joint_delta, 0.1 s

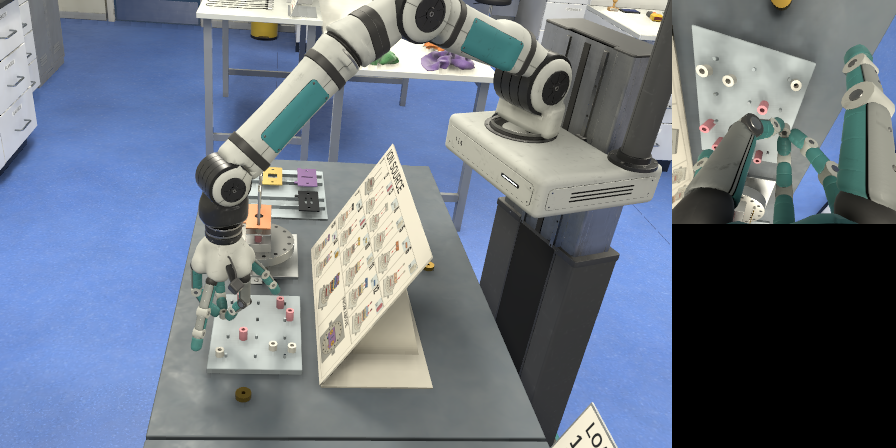R joints -10 58 74 0 47 67, 697 113 71, 0 0 -100, 55 -83 0, 10, tips 0 -13 147, 98 -32 141, 8 11 147, -7 10 147, -99 -32 140. Torso joints 803. Base. Camera 911 1027 793, -35 -79 -50, -93 37 8

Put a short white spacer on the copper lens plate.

R523430569499501442490t500510495i496502502m495493496r504494496l507502504 B500500500
